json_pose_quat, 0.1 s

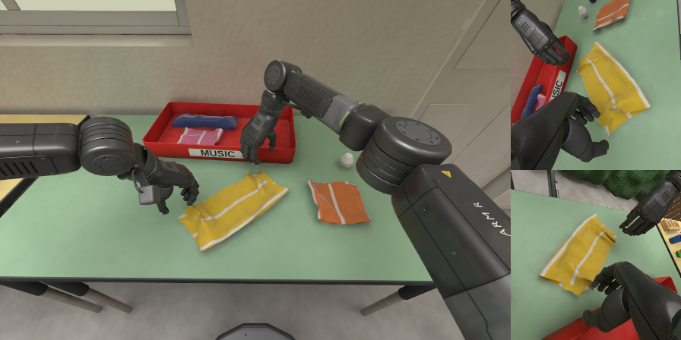R 600 -24 89, 20 -15 -97, -59 77 -24, 43, tips 15 18 124, 21 76 125, 4 76 125, -13 76 122, -28 78 109. L 421 190 89, -11 23 -97, -65 72 25, 43, tips 15 -18 124, 21 -76 126, 4 -76 126, -13 -76 122, -28 -78 109. Base. Head 0 40. Camera 139 1 517, 68 0 -73, 0 -100 0
{"right": {"position": [0.600, -0.024, 0.089], "rotation": [0.070, -0.325, 0.937, -0.105], "gripper": 0.043, "thumb": [0.015, 0.018, 0.124], "index": [0.021, 0.076, 0.125], "middle": [0.004, 0.076, 0.125], "ring": [-0.013, 0.076, 0.122], "little": [-0.028, 0.078, 0.109]}, "left": {"position": [0.421, 0.190, 0.089], "rotation": [0.009, 0.351, -0.927, -0.129], "gripper": 0.043, "thumb": [0.015, -0.018, 0.124], "index": [0.021, -0.076, 0.126], "middle": [0.004, -0.076, 0.126], "ring": [-0.013, -0.076, 0.122], "little": [-0.028, -0.078, 0.109]}, "base": [0.000, 0.000, 0.000], "head": [0.001, 0.698]}

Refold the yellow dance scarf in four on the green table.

{"right": {"position": [0.600, -0.025, 0.091], "rotation": [0.070, -0.324, 0.937, -0.106], "thumb": [0.015, 0.017, 0.124], "ring": [-0.013, 0.077, 0.122], "little": [-0.027, 0.078, 0.109]}, "left": {"position": [0.421, 0.191, 0.090], "rotation": [0.010, 0.351, -0.927, -0.130], "gripper": 0.044, "thumb": [0.015, -0.017, 0.124], "ring": [-0.013, -0.077, 0.122], "little": [-0.028, -0.079, 0.109]}}
